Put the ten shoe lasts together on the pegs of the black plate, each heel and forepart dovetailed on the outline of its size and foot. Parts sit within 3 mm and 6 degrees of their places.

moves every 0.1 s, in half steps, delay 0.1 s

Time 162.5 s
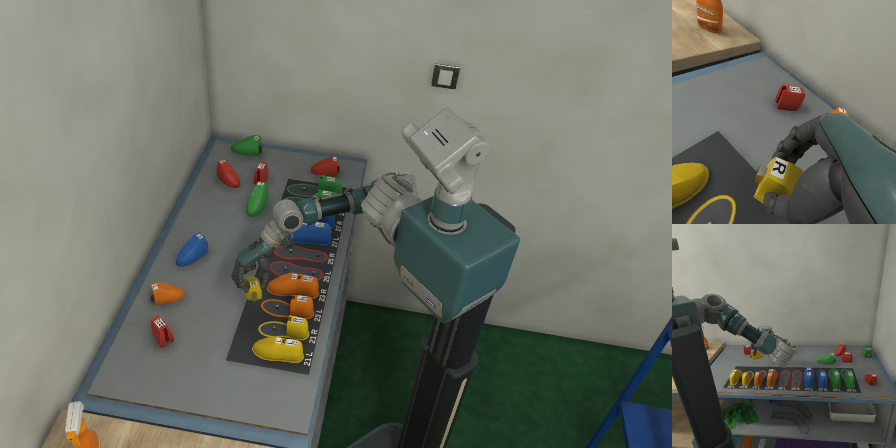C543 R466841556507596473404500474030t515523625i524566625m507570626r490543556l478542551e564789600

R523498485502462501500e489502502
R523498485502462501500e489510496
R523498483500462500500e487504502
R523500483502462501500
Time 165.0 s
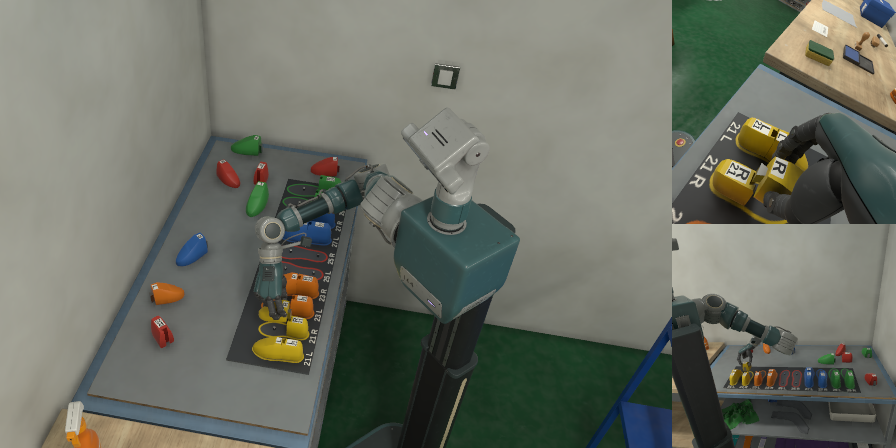C543 R486850544524597498483503401030t515523624i524566625m507570626r490543556l478542551e546786604

hold
hold
hold
R503514499
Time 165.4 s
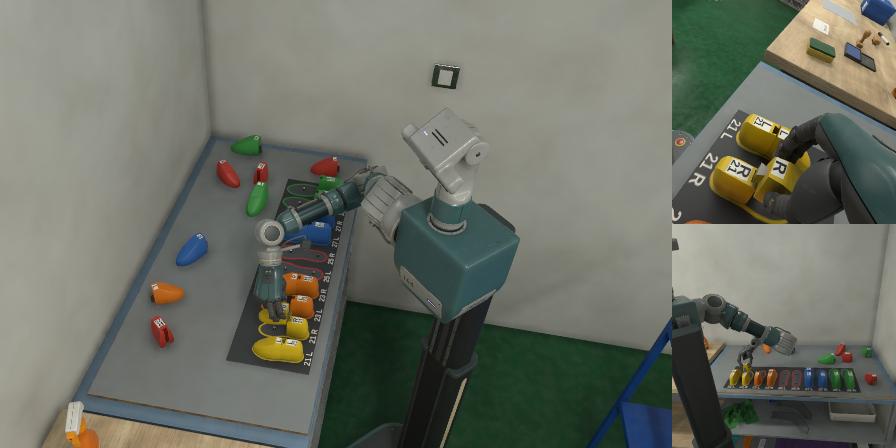C543 R486852544524597498483502401030t515523624i524566625m507570626r490543556l478542551e546787603

R503526499
R503532497
R503532497
R503532499
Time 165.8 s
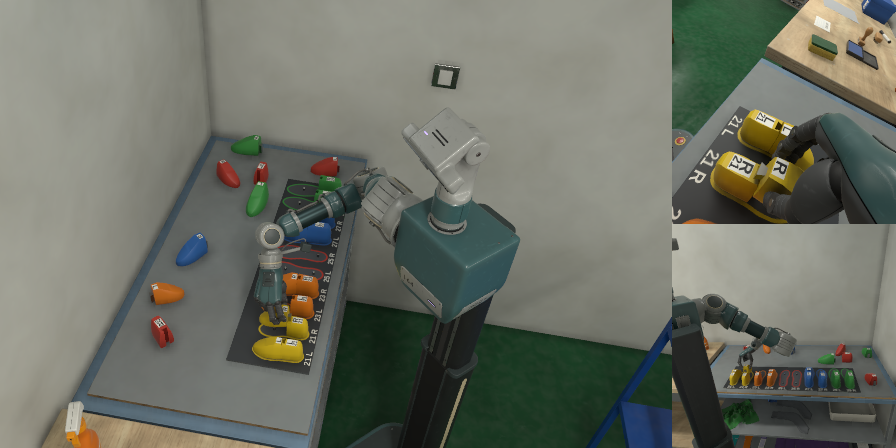C543 R486855544524597498483502401030t515523624i524566625m507570626r490543556l478542551e546788603

R503532499
R503530499
R501526498
R503524499
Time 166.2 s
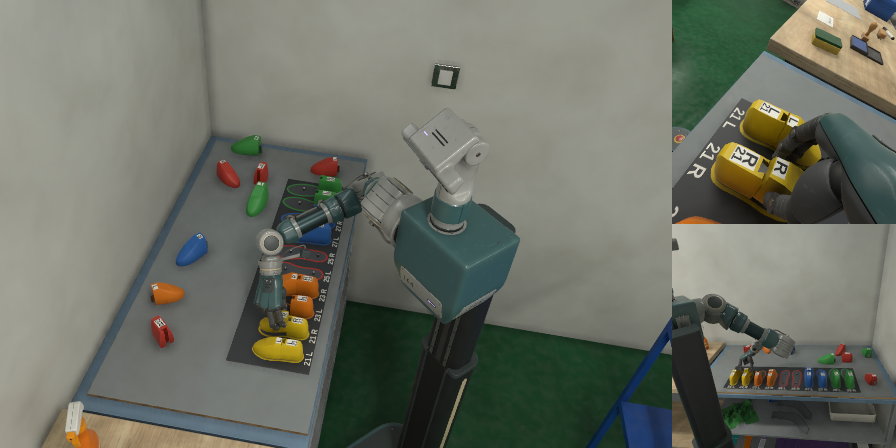C543 R486861544524597498483502401030t515523624i524566625m507570626r490543556l478542551e545790601

R503520499
R503514499
hold
hold
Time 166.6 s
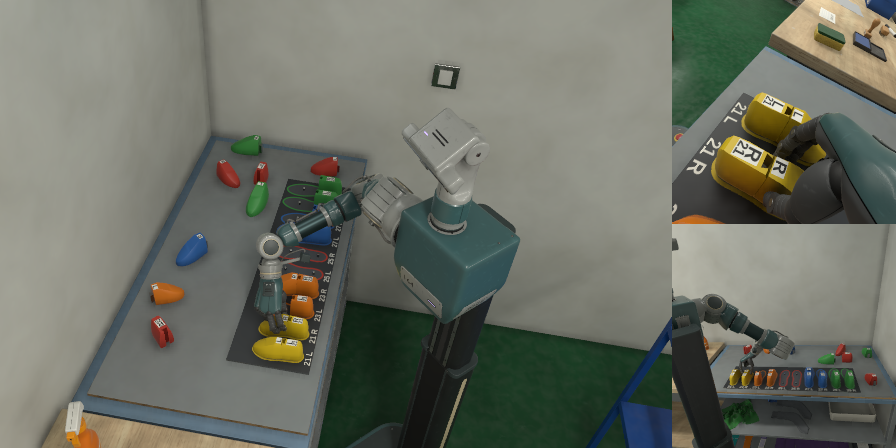C543 R486864544524597498483502401030t516523624i524566625m507570626r490543556l478542551e545792600

hold
Rt502524493i498489497m499487495
R503504499t500506499i500497499m500497499
Rt500499500i500501500m500501500
R503498499t500499500i500502500m500501500
R503472499t500499500i500502500m500502500
R497446497t500498500i500502500m500502500
